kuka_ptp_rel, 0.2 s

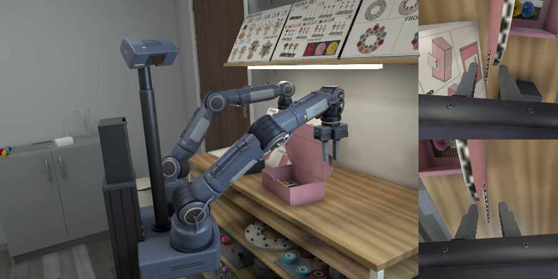R joints -2 47 34 42 -43 104 -73, 591 -168 182, 0 0 -100, 100 7 0, 30. L joints -30 43 -32 49 2 95 -82, 570 152 182, -1 -1 -100, -100 -6 1, 30. Torso joints 359. Base. Camera -84 -1265 579, 20 95 -24, 97 -23 -8

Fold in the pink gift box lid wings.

R: PTP_REL {A1 0.05, A2 -0.01, A3 0.00, A4 0.08, A5 0.03, A6 -0.04, A7 0.00}
R: GRIP(0.0)
L: PTP_REL {A1 -0.02, A2 0.01, A3 0.01, A4 -0.03, A5 0.00, A6 0.06, A7 0.03}
L: GRIP(0.3)
